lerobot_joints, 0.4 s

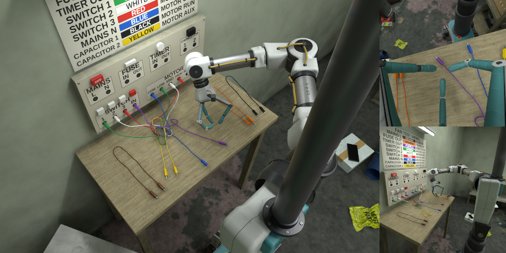R joints 108 53 -108 108 120 -98 9, 432 -265 82, -51 3 -86, 62 71 -35, 33, tips 0 -23 168, 20 11 168, -20 11 168. Torso joints 287. Base. Camera -17 295 1036, 44 -41 -80, -66 -75 1
{"j1.pos": 108.1, "j2.pos": 53.2, "j3.pos": -108.4, "j4.pos": 108.4, "j5.pos": 120.1, "j6.pos": -97.5, "j7.pos": 8.6, "grip.pos": 19, "thumb_x.pos": 0.0, "thumb_y.pos": -22.8, "thumb_z.pos": 167.6, "index_x.pos": 19.6, "index_y.pos": 11.1, "index_z.pos": 167.5, "middle_x.pos": -20.0, "middle_y.pos": 11.4, "middle_z.pos": 167.5, "t1.pos": 286.6, "forward.pos": 0.0, "left.pos": 0.0, "turn_left.pos": 0.0}

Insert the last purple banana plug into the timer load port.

{"j1.pos": 109.0, "j2.pos": 57.5, "j3.pos": -116.9, "j4.pos": 112.7, "j5.pos": 116.1, "j6.pos": -91.7, "j7.pos": 48.2, "grip.pos": 19, "thumb_x.pos": 0.0, "thumb_y.pos": -22.9, "thumb_z.pos": 167.6, "index_x.pos": 19.2, "index_y.pos": 11.1, "index_z.pos": 167.4, "middle_x.pos": -20.2, "middle_y.pos": 11.7, "middle_z.pos": 167.5, "t1.pos": 286.0, "forward.pos": -0.1, "left.pos": 0.0, "turn_left.pos": 0.0}
